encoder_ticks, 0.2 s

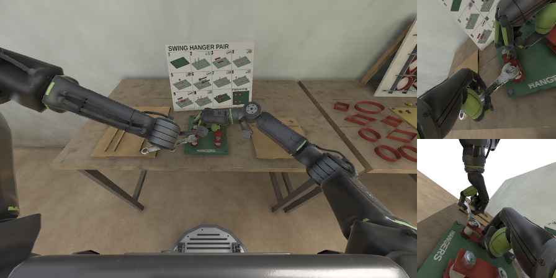R joints 54 27 -57 84 118 -50 -65, 491 44 44, 2 62 -79, 1 79 62, 0, tips 21 44 80, 17 51 125, 6 44 75, -10 40 66, -22 38 60. L joints 118 27 -128 128 58 -78 118, 427 140 30, 3 13 -99, -97 -23 -6, 4, tips 18 -33 107, 18 -58 108, 7 -45 63, -10 -43 56, -22 -42 51. Torso joints 328. Base. Head 0 50. Camera 96 -1 462, 65 0 -76, 0 -100 0
2666,2357,1402,3000,3393,1476,1314,0,21,44,80,17,51,125,6,44,75,-10,40,66,-22,38,60,3387,2359,590,3507,2711,1162,3385,4,18,-33,107,18,-58,108,7,-45,63,-10,-43,56,-22,-42,51,328,0,0,2048,2047,2616

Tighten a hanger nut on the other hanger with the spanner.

2660,2351,1396,2990,3389,1475,1306,0,21,44,80,17,52,125,6,43,75,-10,40,66,-22,38,60,3379,2384,596,3499,2690,1182,3342,1,20,-56,92,23,-37,92,7,-45,63,-10,-43,56,-21,-42,51,329,0,0,2048,2047,2616
